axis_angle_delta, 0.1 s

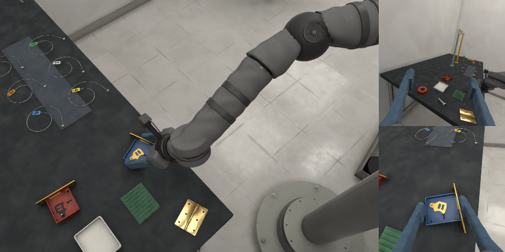R 765 -6 23, 62 -21 -76, -32 -95 0, 78. L 506 362 273, 97 -24 -7, -24 -97 -1, 124. Camera 582 325 799, 6 -48 -87, -99 -12 0

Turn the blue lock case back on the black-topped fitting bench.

right position: 0.1 0.1 0.0; rotation: 0.00 0.00 1.00 1.5; gripper: 7.5
left position: 0.0 0.0 0.0
